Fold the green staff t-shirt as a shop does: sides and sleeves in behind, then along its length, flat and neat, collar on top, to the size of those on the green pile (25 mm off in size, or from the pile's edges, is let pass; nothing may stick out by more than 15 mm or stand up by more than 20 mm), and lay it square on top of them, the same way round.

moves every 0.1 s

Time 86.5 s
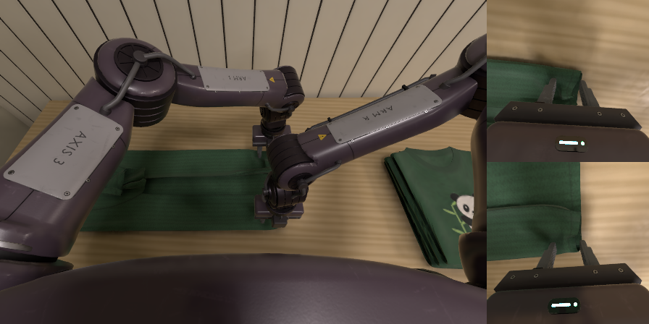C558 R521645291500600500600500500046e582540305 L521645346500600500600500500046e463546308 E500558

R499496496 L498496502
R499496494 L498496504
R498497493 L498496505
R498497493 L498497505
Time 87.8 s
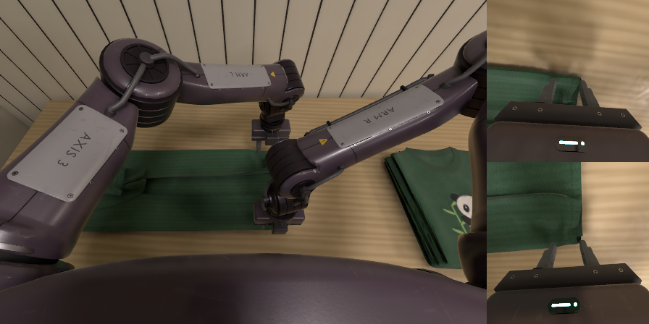C558 R520644287500600500600500500046e581539306 L520644350500600500600500500046e465546307 E500558

R498505500 L498504499
R498506500 L498506499
R498506500 L498506499
R497506500 L498505499
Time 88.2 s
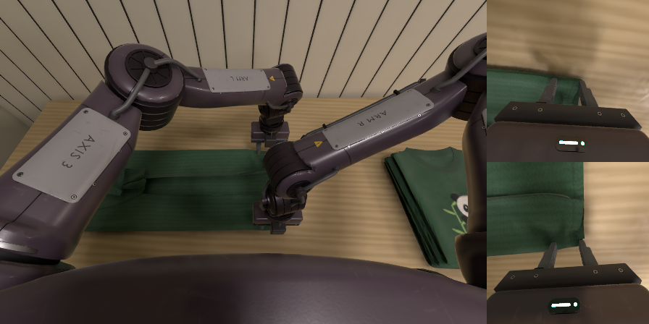C558 R519647287500600500600500500043e580541306 L520647350500600500600500500043e465547307 E500558

R497505500500500500497 L498504499500500500497
R498503499 L499503499
R499502499 L499502499
hold
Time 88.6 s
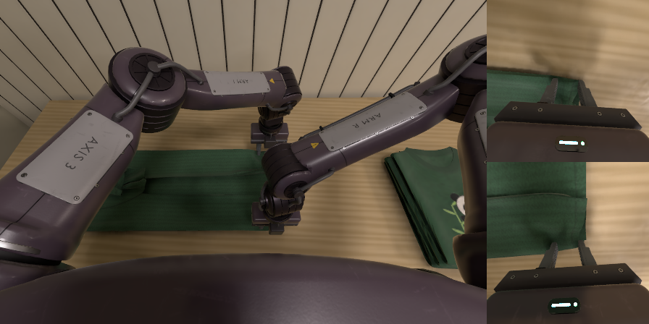C558 R519648287500600500600500500040e580543307 L520648350500600500600500500040e466548307 E500558

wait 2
R499500499 L499500499
R499501499 L499501499
R499502499
R499502499
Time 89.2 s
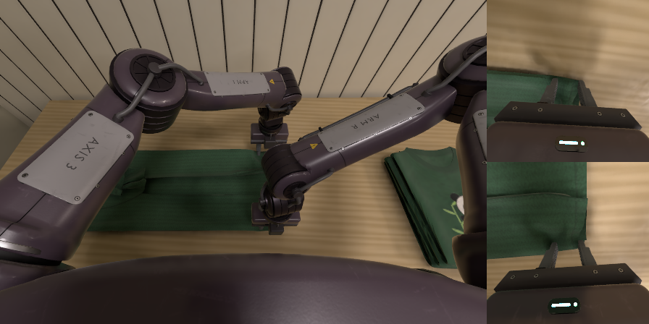C558 R519649287500600500600500500040e579543307 L520649350500600500600500500040e466549307 E500558

R500502499
L499501499
R499501499
hold
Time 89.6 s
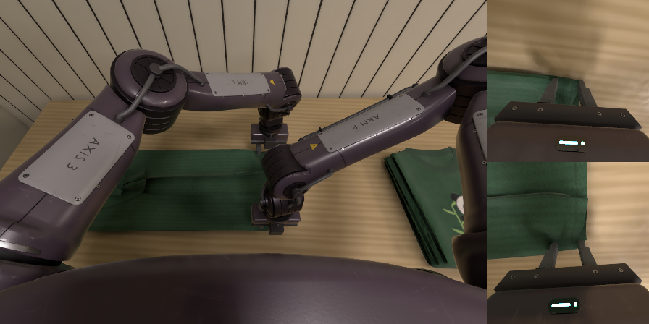C558 R519649287500600500600500500040e580543307 L520649350500600500600500500040e466549307 E500558

R500502499500500499500
hold
L499501499
hold
R499501499
hold
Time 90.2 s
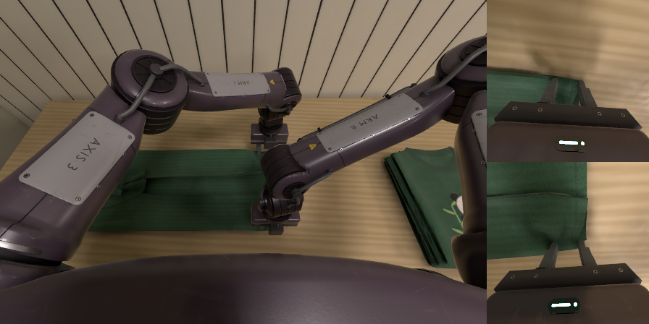C558 R519649288500600500600500500040e579543307 L520649351500600500600500500040e466549307 E500558

R500502499500500500494 L499501499500500500495
hold
hold
hold
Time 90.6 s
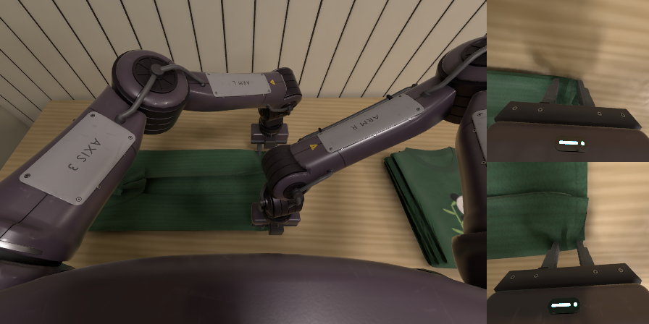C558 R519649287500600500600500500035e580544307 L520649351500600500600500500035e467549307 E500558

hold
L499502499
R499502499500500499496 L498502499501500500496
R498502499 L497501499
R498502499500500500496 L497501499500500500495
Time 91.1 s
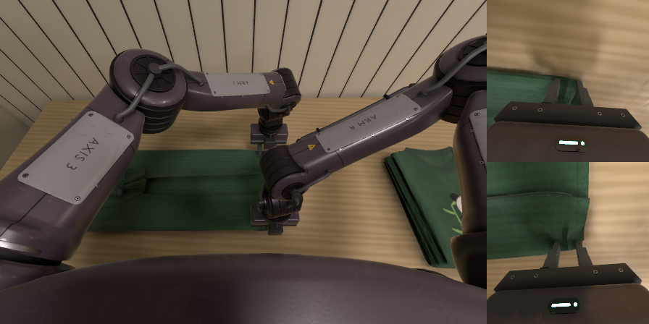C558 R518649288500600501600500500027e579544307 L519649351500600500600500500027e466549308 E500558

R497502499 L496501498
R497502499499500499495 L496502498500500500496
L496502499
R497502500500500500496 L496502499500500500495
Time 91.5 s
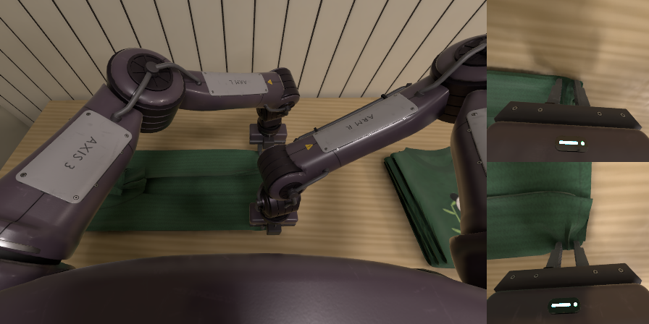C558 R518649288500600500600500501019e578544308 L518649351500600500600500500018e465549308 E500558

R497502500 L495502499
R497502499500500500495 L496501499500500500496
R496502499 L496502499
R497501499500500499496 L496502499500500500496
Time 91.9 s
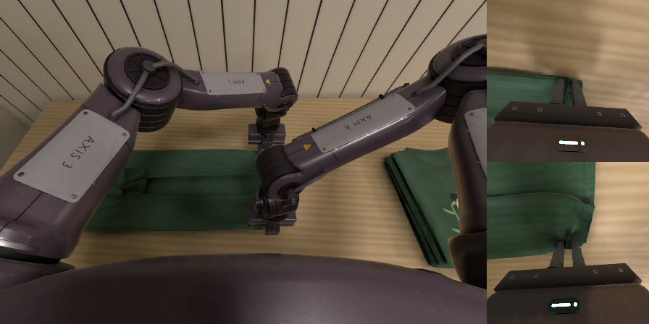C558 R516649288500600501600500501011e577544308 L517649351500600500600500500011e464548308 E500558

R497502499 L495501499
R496502499499500500495 L496502499500500500495
R496501499499501500495 L496502499500500500495
R497501499 L495502499
